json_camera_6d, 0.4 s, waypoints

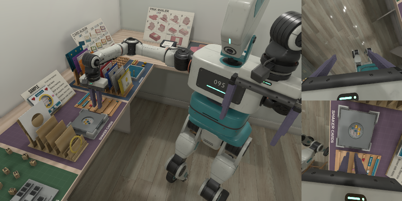R -281 24 1072, -5 78 62, -95 -23 21, 20. L 261 70 551, -4 78 62, -76 -43 49, 128. Base. Camera 1603, 4 -78 -62
{"right": {"position": [-0.281, 0.024, 1.072], "rotation": [-0.312, 0.578, -0.754, -0.949, -0.232, 0.215], "gripper": 0.020}, "left": {"position": [0.261, 0.070, 0.551], "rotation": [-0.654, 0.448, -0.610, -0.755, -0.433, 0.492], "gripper": 0.128}, "base": [0.000, 0.000, 0.000]}

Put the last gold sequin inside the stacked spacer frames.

{"right": {"position": [-0.242, -0.015, 1.134], "rotation": [-0.312, 0.579, -0.753, -0.949, -0.227, 0.219], "gripper": 0.020}, "left": {"position": [0.261, 0.070, 0.550], "rotation": [-0.654, 0.448, -0.610, -0.755, -0.432, 0.492], "gripper": 0.128}, "base": [0.000, 0.000, 0.000]}
